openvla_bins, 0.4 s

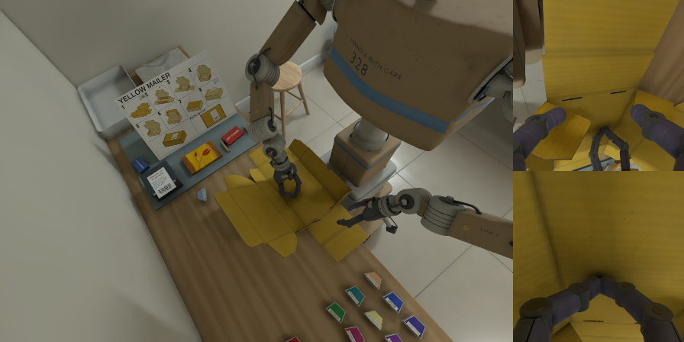R 144 91 997, 36 74 57, 81 -54 20, 0, tips 0 -4 144, 0 5 145. L 304 148 873, -46 30 84, -67 51 -55, 61, tips 0 38 146, 0 -39 147. Base. Camera 950, -11 -47 -88

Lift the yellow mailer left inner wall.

128 128 128 128 128 128 1 128 128 128 128 128 128 178 167 131 116 125 157 121 128 128 128 128 128 128 128 128 128
